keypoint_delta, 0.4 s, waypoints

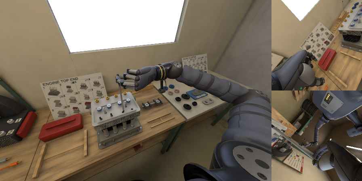R -62 185 302, -96 0 29, -29 0 -96, 3, tips 15 36 124, 24 54 125, 6 53 126, -10 43 56, -22 42 51. L -506 276 154, 0 100 -1, -3 -1 -100, 43, tips 15 -7 125, 15 -87 126, 6 -43 74, -10 -40 66, -21 -39 60. Base. Head -23 39. Camera 626, 0 63 78, 100 0 0

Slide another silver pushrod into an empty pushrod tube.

R498632498501497501503497510t500515495i499494498m500493497r500500500l501499501 L500500500500500504500500495t500500500i500500500m500500499r500501499l500500500 B500500500 E501500
